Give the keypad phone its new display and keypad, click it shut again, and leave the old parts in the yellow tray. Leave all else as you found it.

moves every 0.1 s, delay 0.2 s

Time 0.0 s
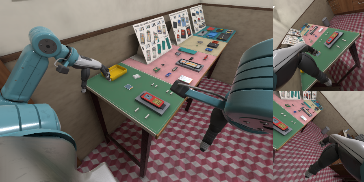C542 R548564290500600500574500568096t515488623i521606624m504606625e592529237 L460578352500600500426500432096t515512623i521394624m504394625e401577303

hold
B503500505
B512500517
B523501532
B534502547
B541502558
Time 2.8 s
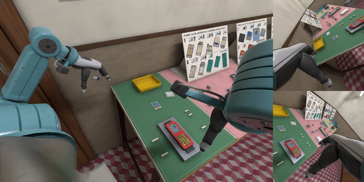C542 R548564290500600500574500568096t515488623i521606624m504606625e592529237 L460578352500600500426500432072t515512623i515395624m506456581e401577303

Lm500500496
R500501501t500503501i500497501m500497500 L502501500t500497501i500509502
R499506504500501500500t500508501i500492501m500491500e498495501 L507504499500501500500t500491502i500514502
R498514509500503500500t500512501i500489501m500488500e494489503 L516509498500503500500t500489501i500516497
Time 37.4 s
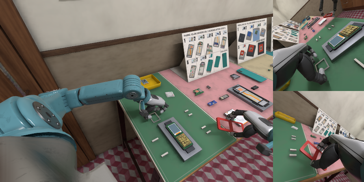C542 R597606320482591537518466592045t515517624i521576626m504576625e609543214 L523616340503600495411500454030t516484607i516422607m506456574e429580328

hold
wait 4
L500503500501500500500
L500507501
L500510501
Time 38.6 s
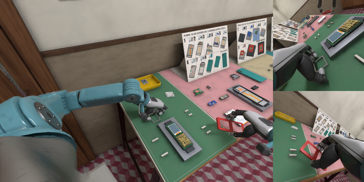C542 R597606320482591537518466592045t515517624i521576626m504576625e609543214 L523621340502600495411500455029t516484607i516423607m506456574e428581327

Li501505500
Lt500501500i500501500
L500501500t500499499i500502499m500500499
Ri499489498m501494499 Lt500498499m500500497
Lt500496499i500503499
Lm500500497
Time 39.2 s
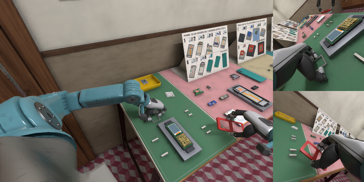C542 R597606320482591537518466592045t515517624i521576626m504576625e609543214 L523622340502600496411500455023t516480606i517428607m506456573e428582327

Li501505499m500500497
Lt500496499m500500497
Lt500495499i501506499m500500497
hold
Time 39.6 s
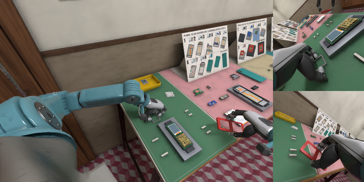C542 R597606320482591537518466592045t515517624i521576626m505577626e609543214 L523622340502600495411500455023t516480606i517427607m506456569e428582327

L501500500m500500497
L501498500
L502492498m500500497
L504482495500500499500
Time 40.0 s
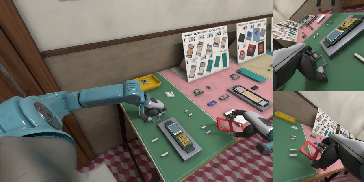C542 R597606320482591537518466592045t515517624i521576626m505577626e609543214 L523622340502600495411500455023t516480607i517428608m506456566e428582327

L511475489498500499500
L518472481497500499500m500499499
L526478472496500498500
L532490466495500497500
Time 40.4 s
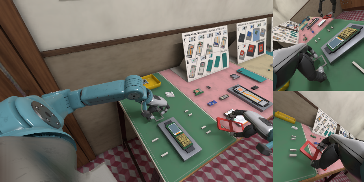C542 R597606320482591537518466592045t515517624i521576626m505577626e609543214 L528612336503600493411500455023t516480607i517428608m506456563e434582329

L530501468494500497500
L524507475495500498500
L515509484
L507507492499500499500
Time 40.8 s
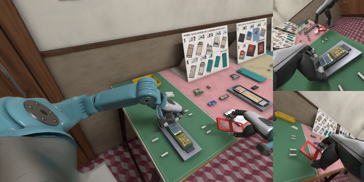C542 R597606320482591537518467592045t515517624i521576626m505577626e609543214 L539610324507599486411500455023t516480607i517428608m506455563e445588328

hold
L500502500
hold
hold
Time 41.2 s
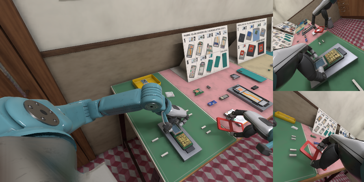C542 R597606320482591537518466592045t515517624i521576626m505577626e609543214 L542613321508599485411500454023t516480607i517428608m506455563e448592325

L499500500
hold
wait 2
L500502499
L500503499
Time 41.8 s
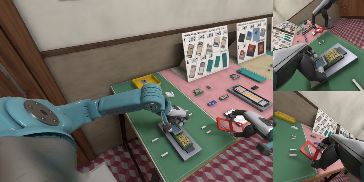C542 R597606320482591537518466592045t515517624i521576626m505577626e609543214 L541613321508599485411500455023t516480607i517428608m506455563e448592325

L500504499
L500504500
L500503501
L500502501
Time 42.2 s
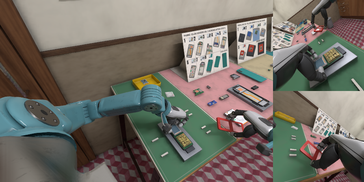C542 R597606320482591537518466592045t515517624i521576626m505577626e609543214 L541614320508599485411500455023t516480607i517428608m506455563e448592325

hold
L500502500
L500502499
hold
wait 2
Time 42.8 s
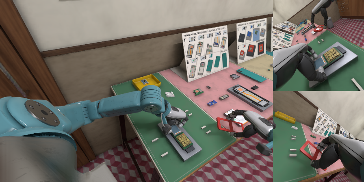C542 R597606320482591537518466592045t515517624i521576626m505577626e609543214 L541615320508599485411500454023t516480607i517427608m506455563e447592325

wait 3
L500501499t500497499i500503499
Lt501500500i500501500
L500500500t500501500i500499500
L500498500t500502500i500498500
L500496500t500503500i500497500
L501494499t500501500i500499500m500500502
L504491494502500501500t500501500i500499500m500501506
L507489486504500502500m500500506
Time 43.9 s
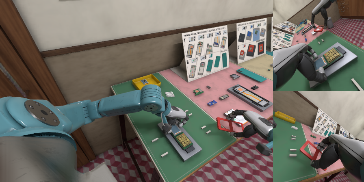C542 R597606320482591537518466592045t515517624i521576626m505577626e609543214 L541613320508599485411500455027t516482607i517425608m506455563e448592325

L512491478506500503500m500500506
L515496473508500504500m500500505
L512499477507500504500m500501504
L507501486504500502500
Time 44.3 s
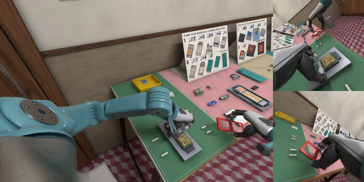C542 R597606320482591537518466592045t515517624i521576626m505577626e609543214 L545610314504600492411500454027t516482607i517425608m506456570e455593325

L503502495
L501501498m500500501
hold
L500500500
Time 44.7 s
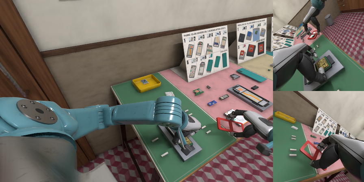C542 R597606320482591537518466592045t515517624i521576626m505577626e609543214 L548610309502600497411500454026t516482607i517425608m506457574e464595323

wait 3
L500504500
L500508500
L500511501500500501500
L500511500t500497500i500503500
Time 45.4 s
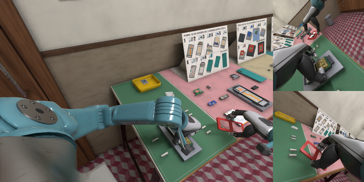C542 R597606320482591537518466592045t515517624i521576626m505577626e609543214 L548611309502600497411500454027t516482607i517425608m506457574e463596322

L500508500t500495500i500505500
L500505500i500505500
Li501505500
L500502500t500502500i501505500
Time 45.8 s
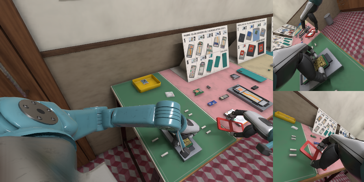C542 R597606320482591537518466592045t515517624i521576626m505577626e609543214 L548615309501600497411500455022t516480607i517428608m506457574e462596321

Lt500500499i500501500
Lt500497499i500503499m500500498
Lt500494499i500503499m500500497
Lt500495499m500500497
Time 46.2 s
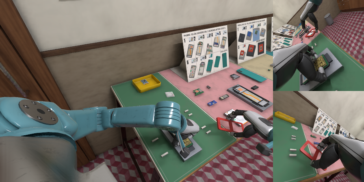C542 R597606320482591537518466592045t515517624i521576626m505577626e609543214 L548615309501600497411500454022t516481606i517430607m506457574e462596321

Lt500496499m500500497
Rt502518497i500489498m499494499 Lm500500497
Li501505498m500500497
hold
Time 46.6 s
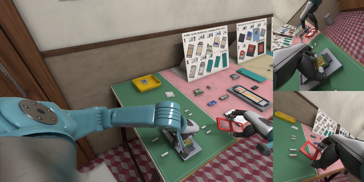C542 R597606320482591537518466592045t515517624i521576626m505577626e609543214 L548615309501600497411500455021t516479607i517429608m506457570e462596322

Lm500500497
L500501500
L500500500m500500497
L500498500
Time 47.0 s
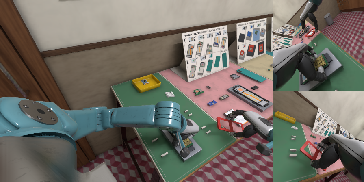C542 R597606320482591537518466592045t515517624i521576626m504577626e609543214 L548615309501600497411500455021t516479607i517429607m506457567e462596322

L500495500m500499498
L500490502
L499484504
L495483514500499500500
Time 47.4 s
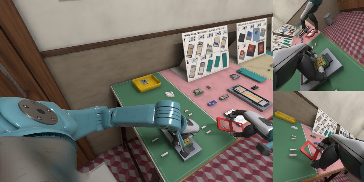C542 R597606320482591537518466592045t515517624i521576626m504577626e609543214 L547614309501600497411499455021t516479607i517429607m506456564e462596322

L490486529499497499500
L486491542499496499500
L484496549499496500500
L483500552499496500500e469482513
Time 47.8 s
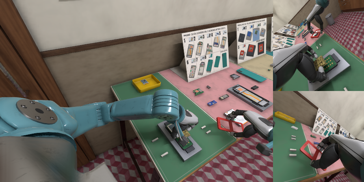C542 R597606320482591537518466592045t515517624i521576626m504577626e609543214 L545607318502600496412500452022t516479607i517429607m506456564e458591327

L482500554499495499500
L481500554499495499500
L482500554499495499500
L482500554499495499500
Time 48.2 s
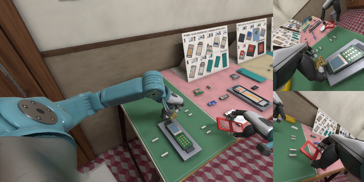C542 R597606320482591537518466592045t515517624i521576626m504577626e609543214 L538607340503600495415500447022t516479607i517429607m506456564e446584331

L482500553499495499500
L482500553499495499500
L482500553499495499500
L482501553500496499500
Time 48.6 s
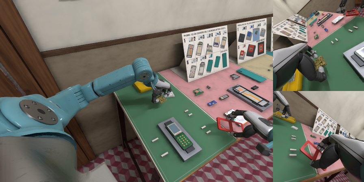C542 R597607320482591537518466592045t515517624i521576626m504577626e609543214 L530607362505600493419499441022t516479607i517429607m506456564e441579334

L482503553500496499500
L483505551500495499500
L485508547499495499500
L488509535
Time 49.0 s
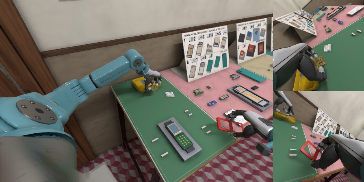C542 R597606320482591537518466592045t515517624i521576626m504577626e609543214 L523608383506599492423499437022t516479607i517429607m506456564e441576335

L493508521500498500500
L497506509
hold
L500501500501500500500
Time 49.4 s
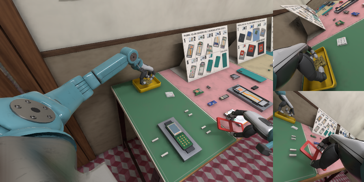C542 R597607320482591537518466592045t515517624i521576626m504577626e609543214 L518611398508599490426499433022t516479607i517429607m506456564e446575337

hold
Rt500518497m501494498
hold
hold
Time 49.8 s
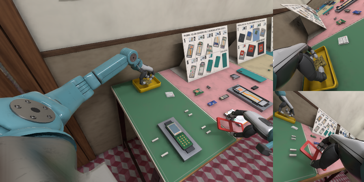C542 R597607320482591537518466592045t515517624i521576626m504577626e609543214 L518612399508599491426500433022t516479607i517429607m506456564e446575337

L500505500
L501510500
L501516500
L500519500
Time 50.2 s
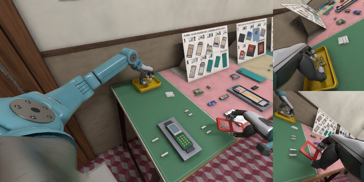C542 R597606320482591537518466592045t514517624i521576626m504577625e609543214 L518613399508599491426500433022t516479607i517429607m506456564e446576337

L499515500
L500508500
L500503500
hold
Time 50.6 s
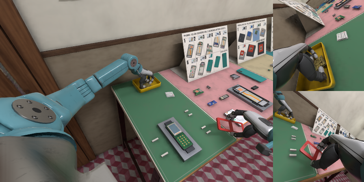C542 R597607320482591537518467592045t514517624i521576626m504577625e609543214 L518619399508599491426500433022t516479607i517429607m506456564e446578336

Rt502518497 L500500500
hold
hold
Lt500498499i500502499
L500499500t501500500i500501500
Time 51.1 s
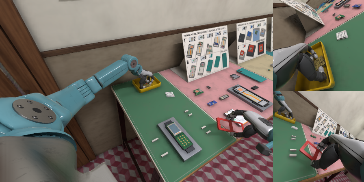C542 R597607320482591537518466592045t514517624i521576626m504577625e609543214 L518620399508599491426500433022t516479607i517429607m506456564e446578336

L500498500t500501500i500499500
L500497500t499502500i500498500
L500496500t499503500i500497500
L500493500t500502500i500497500m500501505
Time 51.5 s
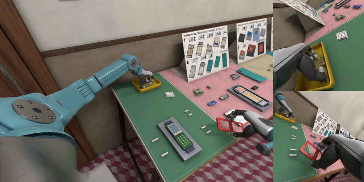C542 R597607320482591537518466592045t514517624i521576626m504577625e609543214 L518619398508599491426500433023t517480607i517428607m506456564e446578336

L501486500500499500500t500503500i499495500m500501507
L504480498500497500500t500502500m500501507
L512479494500490501500m500500505
L521483489501482502500m500500504
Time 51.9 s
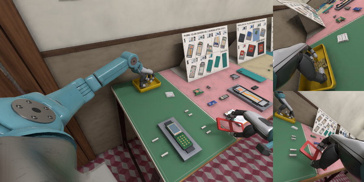C542 R597607320482591537518466592045t514517624i521576626m504577625e609543214 L519614398508599492427500431028t516484607i516423608m506457570e446576337

Rt503518497 L532491483501473503500
L540499479501466503500
L544506478502463503500
L544511478502463503500
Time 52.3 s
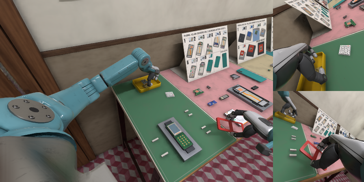C542 R597607320482591537518467592045t516516624i521576626m504576625e609543214 L531610392507600495457498410029t516484607i516422607m506457574e456579336

L540515480501466503500
L533517483501472503500
L521514489501482502500
L511509494500491501500
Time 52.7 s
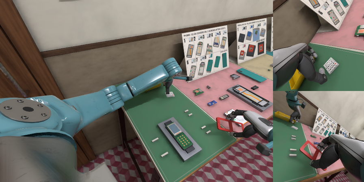C542 R597607320482591537518467592045t516516624i521576626m504576625e609543214 L546614385505600499500499400029t516484607i516422607m506457574e475582332

L503505497
L501502499
hold
hold
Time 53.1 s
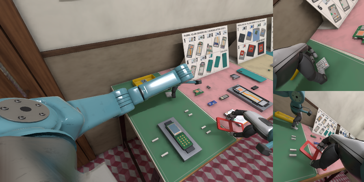C542 R597606320482591537518466592045t516516624i521576626m504576625e609543214 L550618382503600500513499401029t516484607i516422607m506457574e485582328

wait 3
L500504500
L500508500501499500500
Rt500518497 L501511499
L500511499t500496499i500503500
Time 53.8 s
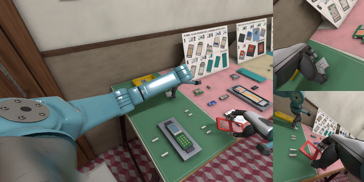C542 R597607320482591537518466592045t516516624i521576626m504576625e609543214 L550619382503600500513500401029t516484607i516422607m506457574e485582328

L500508500t501493499i501505500
L500504500
Li500505500
Lt500499500i500505500
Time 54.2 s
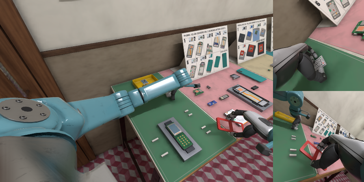C542 R597606320482591537518466592045t515516624i521576626m504577625e609543214 L550622382503600501514500401022t517478606i517426607m506457574e485583327

L500502500t499503500i500500501
Lt499501500i500502500m500500499
Lt500498499i501504499m500500497
Lt500495499i501506499
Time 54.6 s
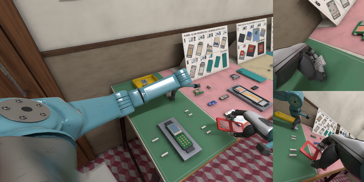C542 R597607320482591537518466592045t515516624i521576626m504577625e609543214 L550622382503600501514501401021t516479606i517428607m506457573e485583327

Lm500500497
Lm500500497
Lm500500497
Lm500500497
hold
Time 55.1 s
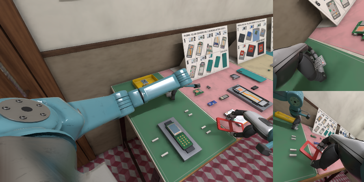C542 R597607320482591537518466592045t515516624i521576626m504577625e609543214 L550622382503600501514501401021t516479606i517429608m506457569e485583327

L500501499i501506498m500500497
L500499499
L500495498500503500500m500500497
L500490495500509500500
